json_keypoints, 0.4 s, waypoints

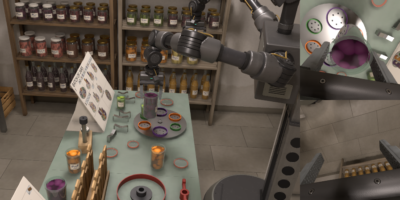R 502 -390 300, 0 0 -100, 98 19 0, 110. L 606 215 208, 0 0 -100, 97 23 0, 77. Base. Camera 279 1583 993, 20 -84 -50, -97 -26 4
{"right": {"points": [501.6, -390.1, 419.6, 437.9, -402.4, 299.5, 565.5, -377.6, 299.7]}, "left": {"points": [606.4, 214.4, 327.8, 653.7, 226.0, 207.8, 559.1, 203.2, 207.8]}, "base": [0.0, 0.0, 0.000]}

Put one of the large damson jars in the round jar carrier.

{"right": {"points": [500.7, -390.3, 419.9, 437.1, -402.4, 299.8, 564.7, -377.6, 300.1]}, "left": {"points": [593.4, 86.8, 340.7, 635.9, 97.0, 220.7, 551.0, 76.8, 220.6]}}
